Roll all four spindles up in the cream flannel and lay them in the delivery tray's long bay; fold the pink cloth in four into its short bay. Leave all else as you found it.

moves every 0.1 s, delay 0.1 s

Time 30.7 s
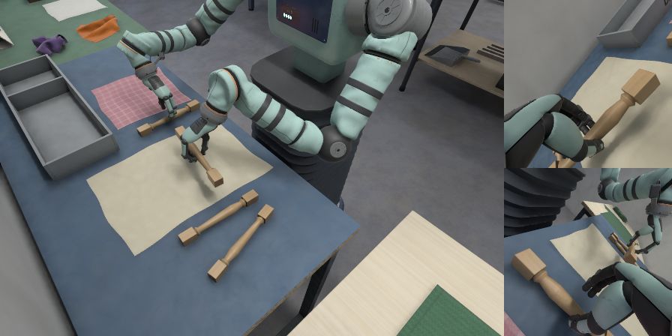C549 R435660450500600500566500424038t512514605i518565605m504565606e455634525 L464650394501600500581499559014t513475604i517448605m503448605e548637390

L487511518500494501500e485489496
L493510511e492490492
L498505505e496494494
L500500502e498497497
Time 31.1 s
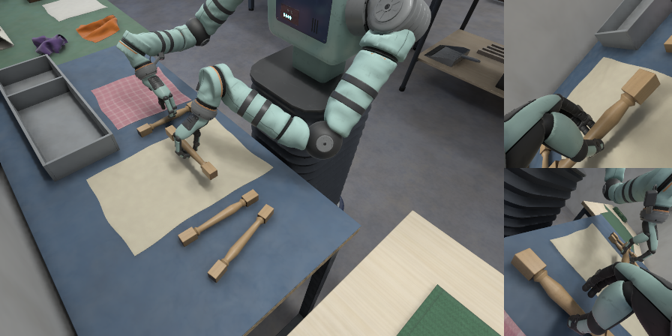C549 R435660450500600500566500425038t512514605i518565605m504565606e455634525 L460654400500600499578500563014t513475604i517448605m503448605e544633388

hold
hold
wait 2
L502498499
R502498499 L503498499
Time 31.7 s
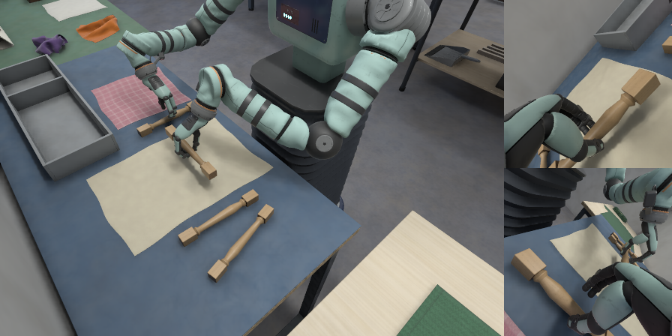C549 R435660450500600500566500425038t512514605i518565605m504565606e455634525 L460654400500600500578500563014t513475604i517448605m503448605e544633387

hold
hold
hold
R501505501 L501505500m500505497
R501512502 L501513499
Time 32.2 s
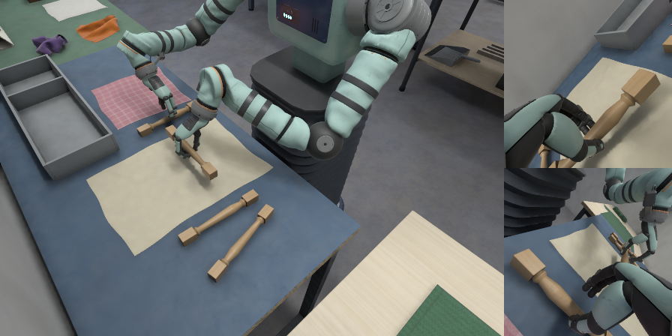C549 R436662450500600500566500425038t512514605i518565605m504565606e456634525 L460656400500600500578500563014t513475604i517448605m503448605e545633387

R501513501 L501518499
R501512500t500503500i500497500m500497500 L501519499
R501507501t500509500i500492500m500491500 L502518500
Rt500512500i500488500m500488500 L502514500t501489497i500508498m500504499
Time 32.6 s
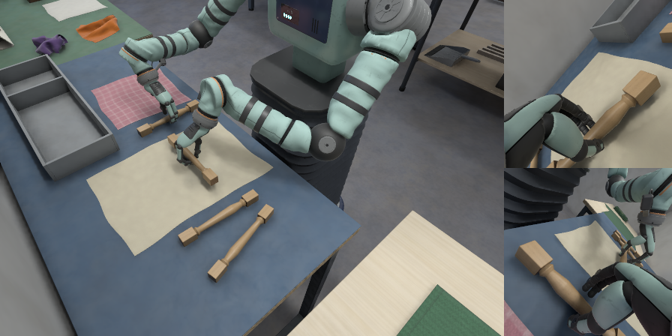C549 R435667450500600500566500425036t512515605i518563605m504563606e458636524 L460663399500600500578500563014t513475604i517448605m503448604e547635387

R502498500t500512500i500488500m500488500 L501507500500499500500t500496499i500503499m500501499
Rt501504499i500498499m500498499 Lt500501500i500499500m500499500
Rt501508497i500496498m500498498 Lt500501500i500499500m500499500
Rt502514495i500493497m500497498 Lt500502500i500498500m500498500
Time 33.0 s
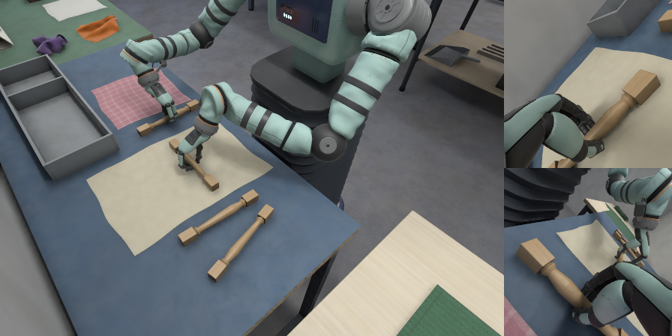C549 R436667450500600500566500425018t513524605i518554605m504554605e458636525 L460667400500600500577500563017t512477604i517447605m503447605e547635387

Rt501515495i499490497m500495498 Lt500502500i500498500m500497500
Lt500503500i500497500m500497500
Rm500495498 Lt500501500
Li500497500m500498500
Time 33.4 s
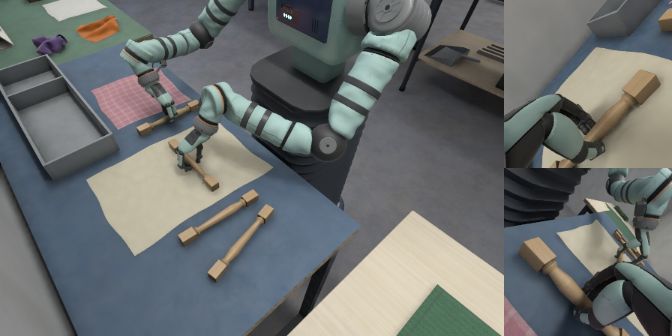C549 R436667450500600500566500425015t513526604i517554605m503553605e458636525 L460667400500600500577500563023t512479604i517444606m503444605e547635387

hold
L502497500m500498500
L502490500
R501497500 L501481499500501500500e496496496
R501490500 L502471497500504500500e496493492
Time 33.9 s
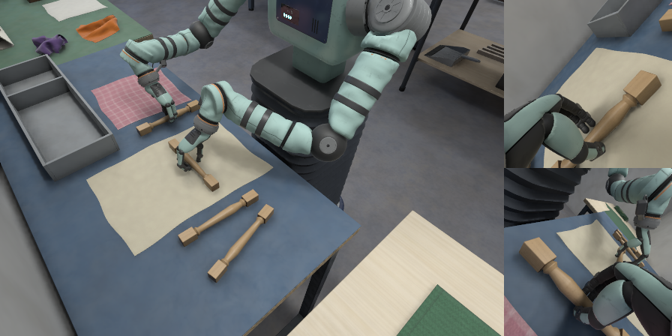C549 R436667450500600500566500425015t513526604i517554605m503553605e458636525 L460664399500600500577500563025t512479604i517442606m503442605e546634387

R501480499 L504466494500507500500m501500500e498492489
R502469496500503500500 L507477490500512500500
R504462492500507500500e488489499 L509492486500517500500t500503500i500497500m500497500
R506472486500512500500 L509498484500518500500t500507500i500493500m500494500
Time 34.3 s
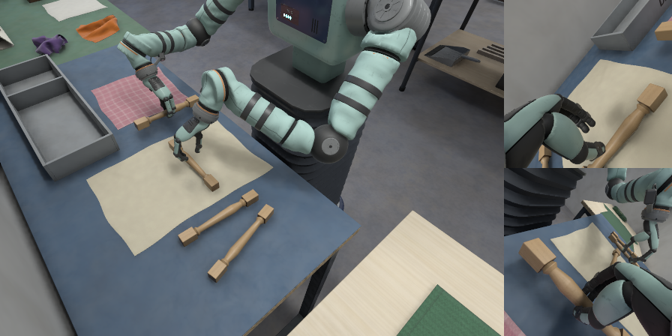C549 R436657449500600500563500422015t513526604i517554605m503553605e453632525 L462654396500600500586500551025t512479604i517442606m504442605e549631379

R508488481500517500500 L509499484501518500500i500494500
R508496480499519500500 L509499485501519500500
R507497480499519500500 L509498485500519500500
R507496480500518500500 L509498485500518500500
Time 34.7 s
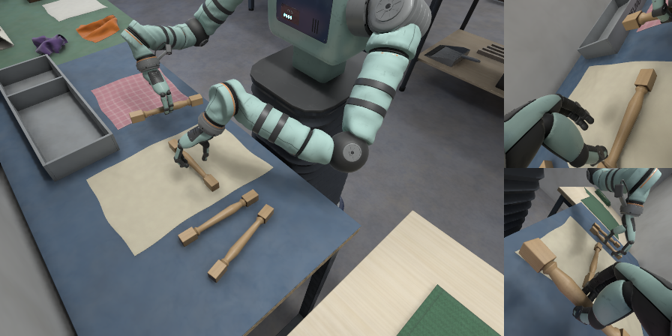C549 R438652441500600500541500409015t513526604i517554605m503553605e456634522 L465654389501600500597500524037t512485604i517436606m503436605e557626370

R507496481500518500500e509509486 L508499484500518500500
R508497480499519500500 L508499484500519500500
R508497480499519500500 L509499485500519500500
R507496480500518500500t500513496 L509498485500519500500
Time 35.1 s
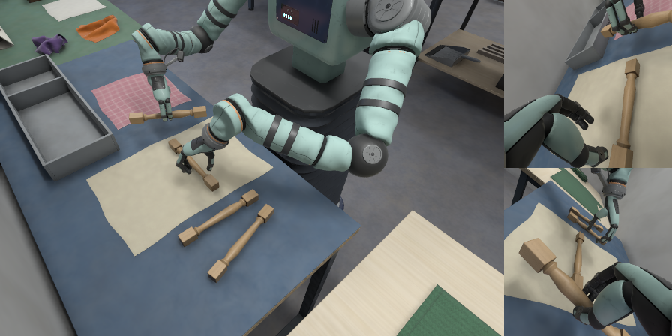C549 R441651432500600500513500401015t513526604i517554605m503553605e459638515 L469654382500600499600499496038t512486604i517436606m504436605e563621363

R507496481500518500500 L509498485501518500500
R507496481500519501500e511507481 L508499485501518500500
R507497481500519501500 L508499486500519500500
R507497481499518500500 L509499486499519500500
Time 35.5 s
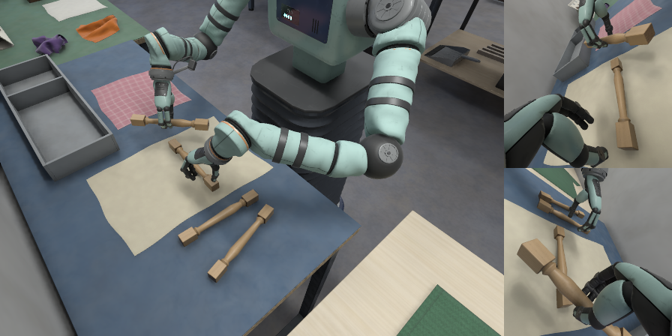C549 R444650423500600500484500401015t512526604i517554605m503553605e463640507 L472654375500600500595500468038t512486604i517436606m504436605e566617360

R507496480499518500500 L509499485500519500500
R507496481500519501500 L508499485500519500500
R507497481500519501500e507499477 L508499485500518500500
R507497481500518500500e497493481 L508499486500518500500
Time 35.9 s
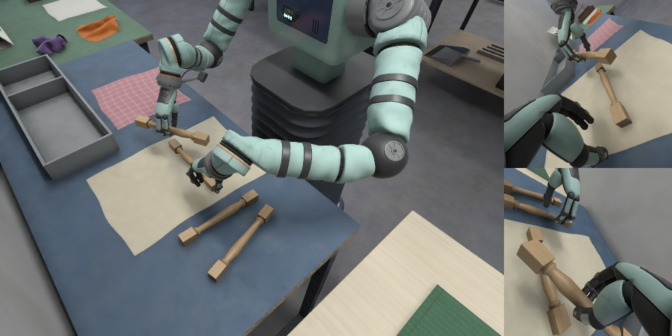C549 R447650413500600500457500410015t512526604i517554605m503553605e468641497 L476654368500600500581500442038t512486604i517436606m504436605e565614358

R507496481500518500500e491489481 L508499485499518500500
R507496481500518500500e491488480 L510505482499516500500
R507498481499518500500e493487478 L511511481500513500500
R507502478499516500500e493485478 L510513483500508500500
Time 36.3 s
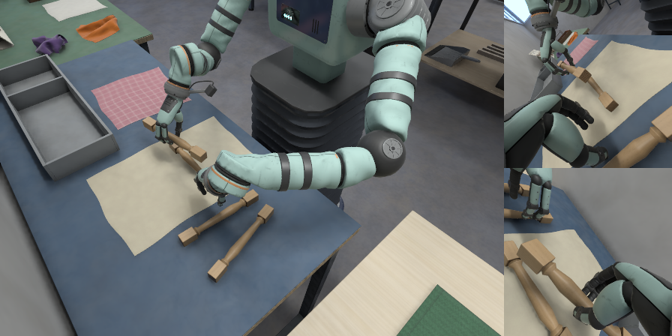C549 R450649404500600501433500425015t512526604i517554605m503553605e465636488 L480656360500600500564500423038t512486604i517436606m504436605e563613358

R508507476500513500500e492483478 L507511488
R507510481500507500500e491485484 L504506494
R505511487499502500500e490488491
R502506494e493492496
